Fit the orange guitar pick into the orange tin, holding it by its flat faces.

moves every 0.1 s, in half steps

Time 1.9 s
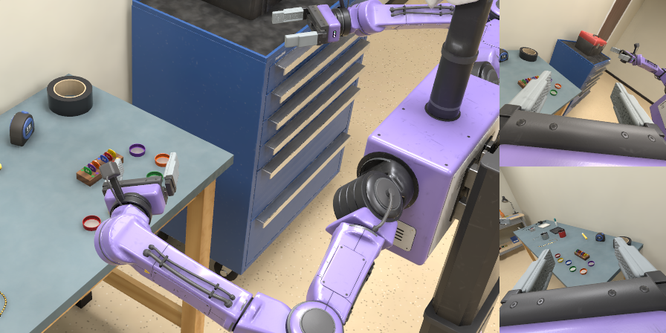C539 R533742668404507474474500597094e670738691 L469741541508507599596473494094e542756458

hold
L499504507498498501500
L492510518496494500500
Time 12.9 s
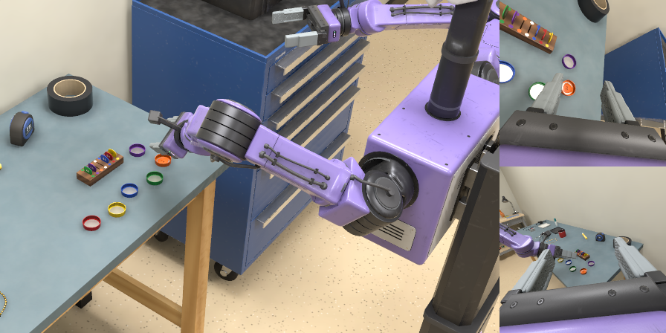C539 R533742668404507474474500597094e670738691 L470794629457558569548450572060e505710527

hold
hold
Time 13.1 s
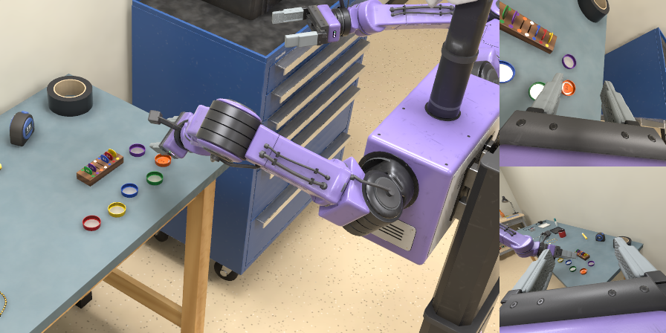C539 R533742668404507474474500597094e670738691 L470794629457558569548450572060e505710527

hold
hold
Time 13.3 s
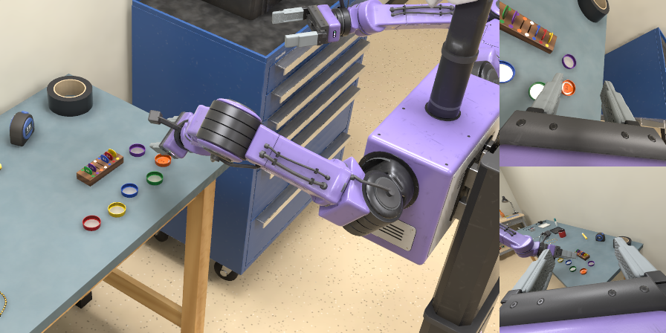C539 R533742668404507474474500597094e670738691 L470794629457558569548450572060e505710527

hold
hold
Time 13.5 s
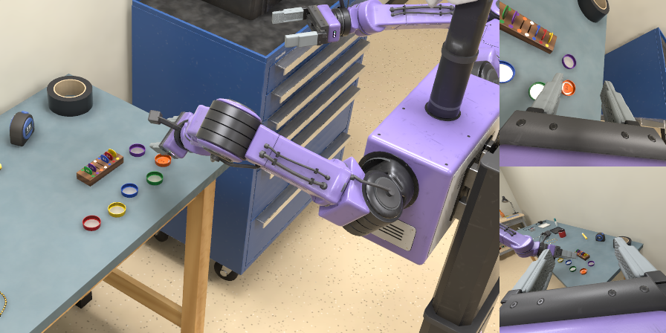C539 R533742668404507474474500597094e670738691 L470794629457558569548450572060e505710527

done
